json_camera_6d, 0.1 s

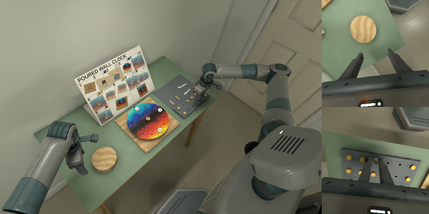R 233 -36 1241, -8 58 81, -69 55 -47, 22. L -325 231 820, -8 58 81, 36 78 -52, 80. Base. Camera 980, 8 -58 -81
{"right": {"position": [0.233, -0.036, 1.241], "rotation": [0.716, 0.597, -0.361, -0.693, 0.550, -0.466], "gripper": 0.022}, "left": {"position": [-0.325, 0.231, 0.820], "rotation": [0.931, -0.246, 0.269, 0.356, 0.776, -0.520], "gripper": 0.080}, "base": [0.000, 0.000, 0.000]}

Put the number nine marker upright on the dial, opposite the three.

{"right": {"position": [0.234, -0.040, 1.235], "rotation": [0.716, 0.597, -0.361, -0.693, 0.550, -0.466], "gripper": 0.011}, "left": {"position": [-0.325, 0.231, 0.820], "rotation": [0.931, -0.247, 0.268, 0.356, 0.777, -0.520], "gripper": 0.080}, "base": [0.000, 0.000, 0.000]}
